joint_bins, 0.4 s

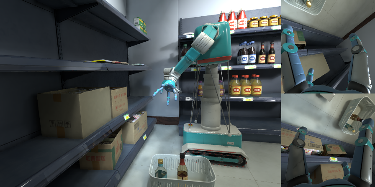R joints 48 -4 -64 65 38 -64 -2, 391 135 566, 11 35 -93, 28 89 37, 126, tips 0 -73 123, 95 0 110, 0 72 123, -95 0 110. L joints 18 71 -59 113 10 -89 54, 332 540 609, 26 69 -67, -96 22 -14, 126, tips 0 73 123, 96 0 108, 0 -73 123, -96 0 108. Torso joints 319. Camera 176 1565 772, 29 -95 -13, -96 -29 -4

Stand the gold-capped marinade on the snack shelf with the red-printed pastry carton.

126 128 135 134 120 122 126 255 128 128 128 128 128 128 128 128 128 128 128 128 117 124 147 131 122 123 118 255 128 128 128 128 128 128 128 128 128 128 128 128 104
